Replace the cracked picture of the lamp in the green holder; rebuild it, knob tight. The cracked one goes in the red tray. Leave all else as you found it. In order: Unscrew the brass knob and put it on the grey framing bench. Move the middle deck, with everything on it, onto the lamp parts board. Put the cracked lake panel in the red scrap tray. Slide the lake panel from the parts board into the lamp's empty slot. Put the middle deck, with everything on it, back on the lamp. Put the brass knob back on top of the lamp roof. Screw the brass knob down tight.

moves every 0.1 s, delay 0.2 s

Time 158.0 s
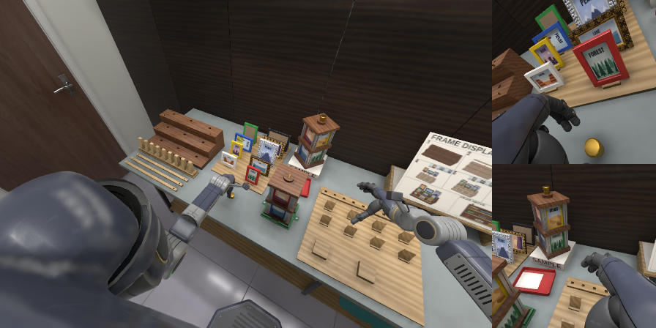C549 R596650332449581528548500588096t515469612i521624612m504625613r487625609l471620590e618600217 L481705381500600500492500400051t515486624i524420625m506420625r490460566l479461560e449634285 E530548

L500515500t500502500i500499500m500501500
L499514499500499500500i500499500r500500501
L500513498l500500501
L500507499500500500500
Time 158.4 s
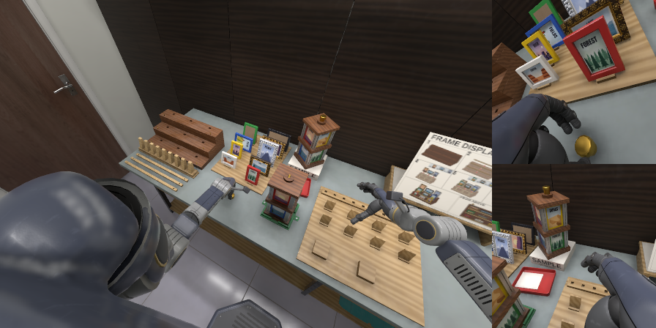C549 R596650332449581528548500588096t515469612i521624612m504625613r487625609l471620590e618600216 L482712381500600500492500400039t515479624i524425625m506425625r490460566l478461559e449632288 E530548

hold
hold
Lt500495500i500504500m500504500
Lt500488500i500512500m500512500
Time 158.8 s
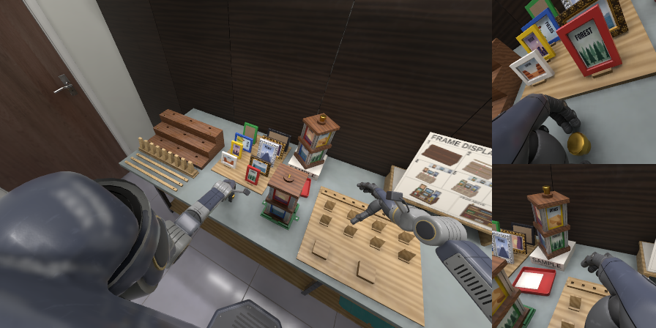C549 R596650332449581528548500588096t515469612i521624612m504625613r487625609l471620590e618600216 L482716381500600500492500400045t515483624i524423625m506423625r490460566l478461560e450632290 E530548

Lt500488500
Lt500489500i500511500m500511500
Lt501494498i499501499m500502498r500500499l501500499
Lt502481493i498508497m500506496r500500497l501500497
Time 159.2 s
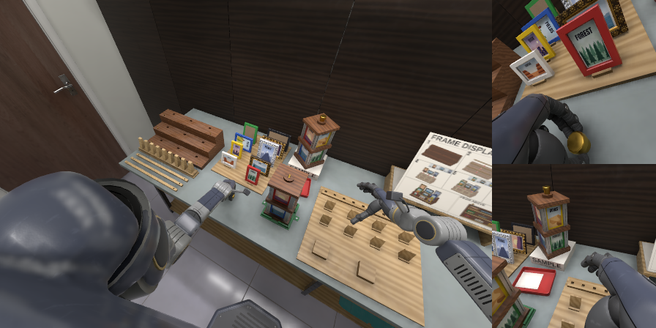C549 R596650332449581528548500588096t515469612i521624612m504625613r487625609l471620590e618600217 L482716381500600500492500400026t515474625i524433625m506434625r490460566l478461560e450632290 E530548

Lt504468486i498514494m499512493
Lt503468486i498517494m499514494r500500497
Lt503468487i498519494m499516494r500500497l501500497
Lt503472489i497520494r500500497
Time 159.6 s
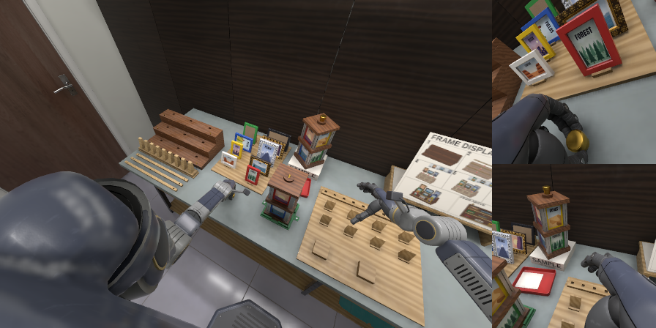C549 R596650332449581528548500588096t515469612i521624612m504625613r487625609l471620590e618600216 L482716381500600500492500400017t516467622i524433625m506436623r490460564l479461557e450632290 E530548

Lt504472488m500515495r500500497
Lt504470487i497521493m500515494r500500497l500500498
Lt504469486l500500498
L499497499r500499497l500500498
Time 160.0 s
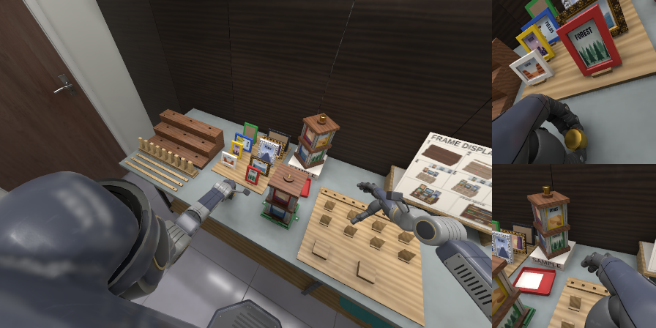C549 R596650332449581528548500588096t515469612i521624612m504625613r487625609l471620590e618600216 L482716381500600500492500400016t515468623i524435625m505438624r490460561l479461555e450632290 E530548

L499485499
L500472499t505471487i496519493m501513494l500499499
L503464498500498500500t505472488i496518494m501512495r499499499l500499499
L508462496500496500500t505473489i496517494
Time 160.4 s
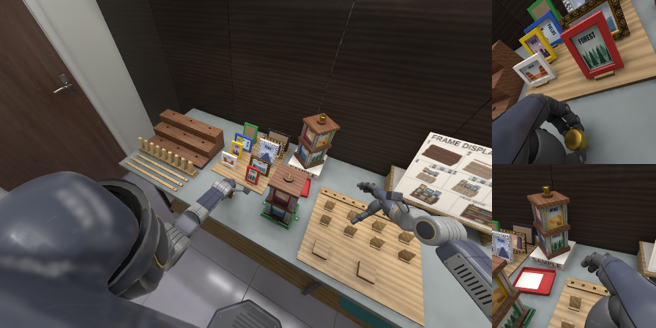C549 R596650332449581528548500588096t515469612i521624612m504625613r487625609l471620590e618600216 L482712381500600500492500400016t514468623i525436625m505439624r490459558l479461553e449632289 E530548

L515457495500492500500m500511495r500499499l500499499
L521454493500488500500t504475490r500499499e504501501
L524452492500487500500t503476491i496517495m500510496l500499499
L524452492499487500500r500499499
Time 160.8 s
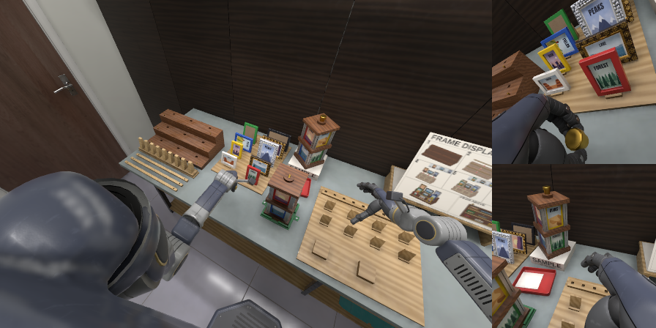C549 R596650332449581528548500588096t515469612i521624612m504625613r487625609l471620590e619600217 L487694380500600500502500400016t515468623i525435625m506439624r490459557l478459551e450634284 E530548

L525452492499486500500i497516495m499509496r500499499
L525452491500486500500t503477492
L525451491500486500500t503479492m500508496
L526452492500486500500t503480493i497515495m500507497
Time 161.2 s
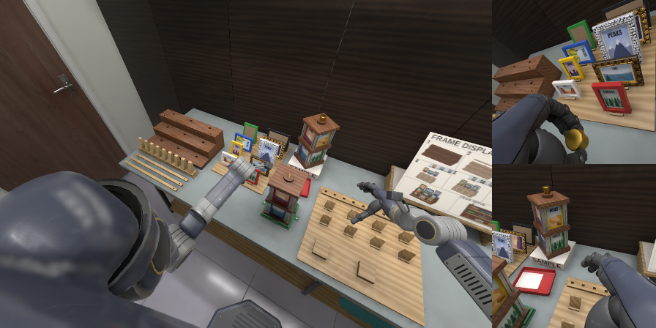C549 R596650332449581528548500588096t515469612i521624612m504625613r487625609l471620590e618600217 L498673376501600500522500403016t515468623i524435625m506439624r490457556l478459551e453633288 E530548

L528455491499486500500i497514495e520482537
L531459490499487500500m500507497e525479536
L535464489500487501500i497515495e532478532
L540470487500486501500t503478493
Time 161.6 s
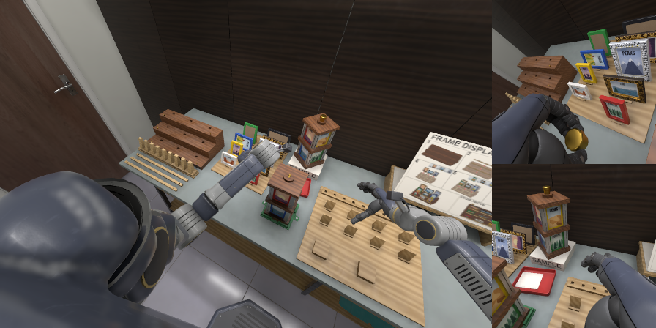C549 R596650332449581528548500588096t515469612i521624612m504625613r487625609l471620590e618600216 L509653373501600500543500409016t515468623i524435625m505439624r490457556l478459551e459628301 E530548

L544476485500486500500t503477491i497516494m500508496
L547481484500486500500
L548484484499487500500t503477491
L545486485499488499500i498517494
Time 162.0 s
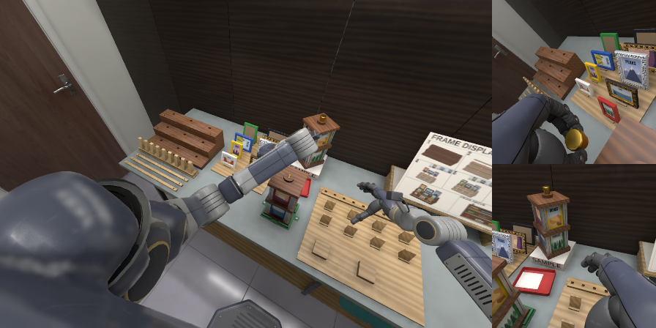C549 R595650332449581528548500588096t515469612i521624612m504625613r487625609l471620590e618600216 L527641367500600500561500421016t515468623i524435625m505439624r490457556l478459551e475619312 E530548

L527491490500492499500t503475490i497518494m500510496
Lt503474490
L498499500t503475490
Lm501509496
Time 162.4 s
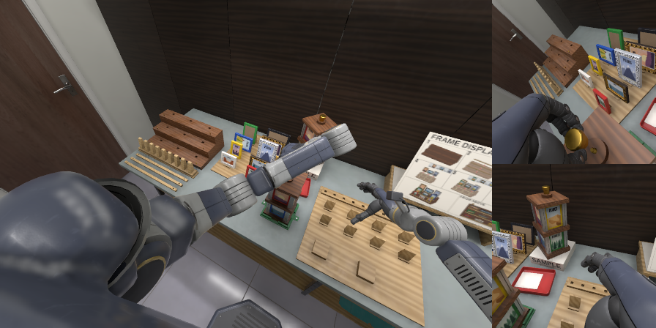C549 R595650332449581528548500588096t515469612i521624612m504625613r487625609l471620590e617600216 L543637362500600500572500431015t515468623i524435625m505439624r490457556l478459551e493609313 E530548

R498499500 L497500500t503477491i498517494m501508496
L498506498
L499511497
L499513496t502478492
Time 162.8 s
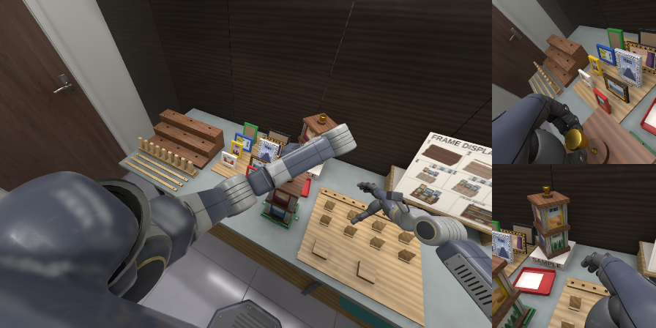C549 R596650332449581528548500588096t515469612i521624612m504625613r487625609l471620590e618600216 L543637362501600500572499430015t515468623i524435625m506439624r490457556l478459551e494609313 E530548

L499512496
L499510498
L498508499i497516495m500507497
L498506499t503479493
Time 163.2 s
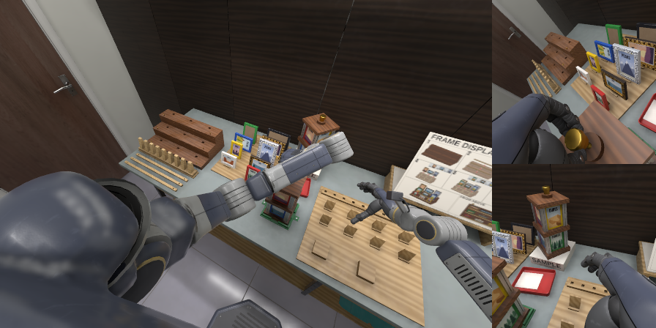C549 R595650332449581528548500588096t515469612i521624612m504625613r487625609l471620590e618600216 L543643361500600500572499430015t515468623i524435625m506439624r490457556l478459551e493611311 E530548

L498504500
L499504500
L499503499i497516495m500507498
L499501499t502481494
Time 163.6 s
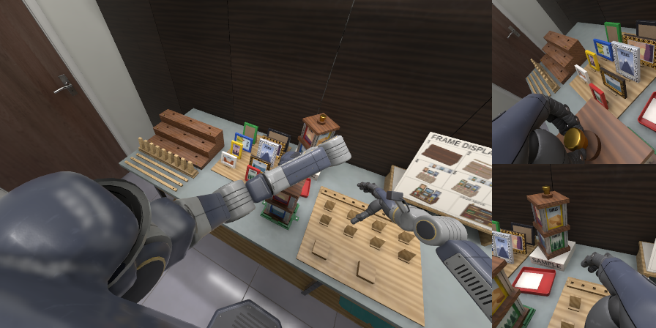C549 R595650332449581528548500588096t515469612i521624612m504625613r487625609l471620590e618600216 L543646361500600500572499430013t515466623i524436625m506440624r490457556l478459551e492612311 E530548

Lt502482494m500506498
L498499499t502483494i498513496m500505498
Lt502483495i498511497m500503499e500497503
L499499499500500500500t502485495i499510497m500502499
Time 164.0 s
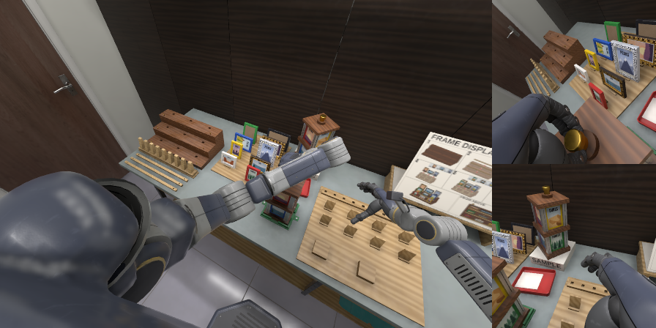C549 R595650332449581528548500588096t515469612i521624612m504625613r487625609l471620590e618600216 L543647361500600500572500430014t514468624i523437625m506441624r490457556l478459551e492613310 E530548

Lt502487496i499509497m500501500
L498499499t502489497m501500500
L498499499500504499500t501490497i498508497
L497499500499523499500i498508498
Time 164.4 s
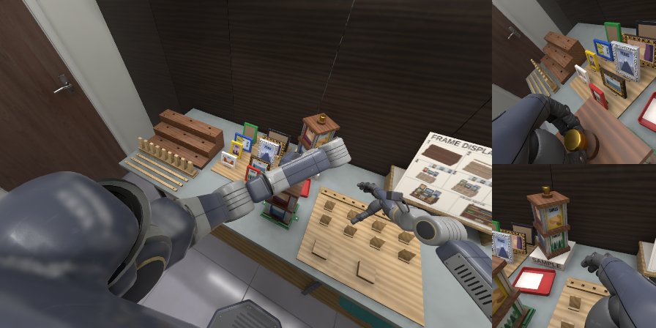C549 R595650332449581528548500588096t515469612i521624612m504625613r487625609l471620590e618600216 L543647361500600500572500430015t515468624i524437625m506441624r490457556l478459551e492612311 E530548

L497499500499544500500i498509498
L496499499500553500500t501488497m500501500e453520497
L496500499500554499500t502487496i498510497m500502499e452517495
L496500500500554499500e457513493
